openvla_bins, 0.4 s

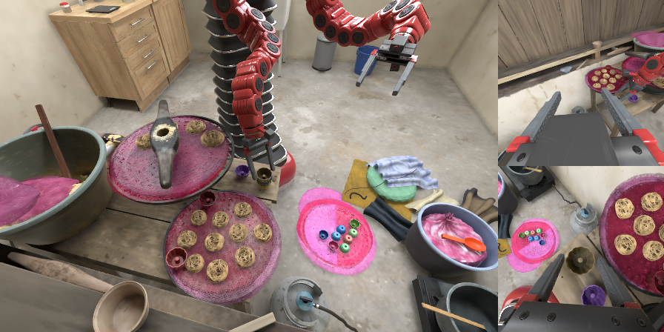R 51 20 784, 24 87 43, -84 40 -36, 65. L 337 -211 590, -53 83 -19, -80 -41 45, 80. Camera 1353, -3 -67 -74

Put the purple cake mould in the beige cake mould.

122 110 117 124 179 183 208 128 128 128 128 128 128 255
